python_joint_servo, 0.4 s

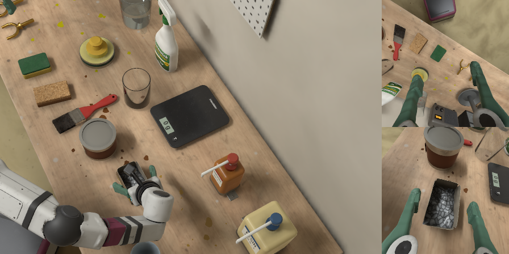R joints -46 82 60 -19 70 -124, 226 -560 67, 50 49 -72, 70 -71 0, 100. L joints 110 1 9 -156 112 -154, 523 -50 306, 0 0 -100, 0 100 0, 100. Torso joints 780. Camera -233 -761 1293, 48 7 -87, 26 -96 7
right.servo_j([-0.801, 1.424, 1.054, -0.336, 1.224, -2.157])
right.gripper.move(0.100)
left.servo_j([1.916, 0.013, 0.163, -2.726, 1.946, -2.688])
left.gripper.move(0.100)
torso.move(0.780)

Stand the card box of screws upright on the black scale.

right.servo_j([-0.628, 1.298, 0.974, -0.547, 1.249, -2.098])
left.servo_j([1.893, 0.013, 0.214, -2.728, 1.973, -2.677])
